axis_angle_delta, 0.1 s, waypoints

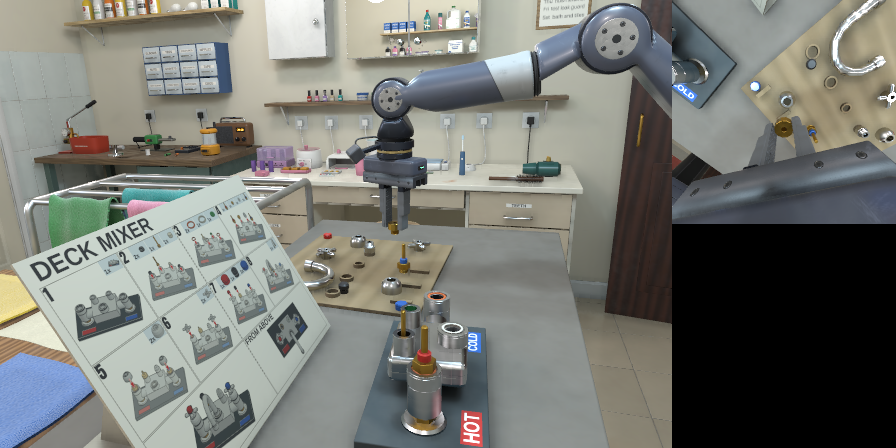R 677 37 151, 1 0 -100, 92 -39 1, 25. Base. Camera 473 920 416, 33 -90 -28, -94 -33 -4

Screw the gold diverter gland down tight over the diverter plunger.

position: -1.8 7.5 2.2; rotation: 0.00 0.01 1.00 31.1; gripper: 0.0
base: 0.0 0.0 0.0
